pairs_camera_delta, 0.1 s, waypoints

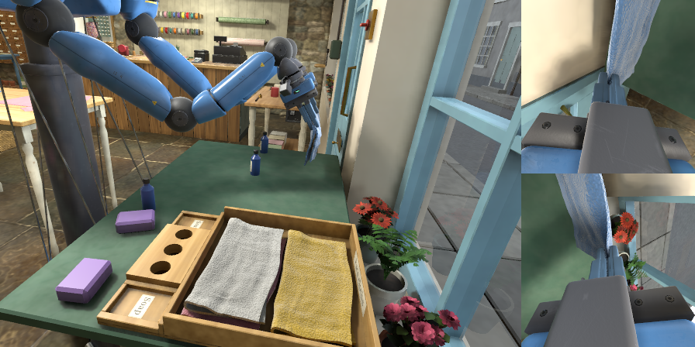R 154 -144 878, 47 84 27, 86 -38 -33, 6. L 188 -221 1057, 47 84 27, -87 38 33, 5. Base. Camera 1189, 6 -91 -40

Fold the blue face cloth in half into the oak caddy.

R: position x=-1 y=+2 z=-3 rotation rx=+0.4 ry=-0.1 rz=+0.3 grip=-1 | L: position x=-1 y=+1 z=-2 rotation rx=+0.0 ry=-0.4 rz=+0.2 grip=+1 | base forward=+1 left=-80 turn_left=-0.3
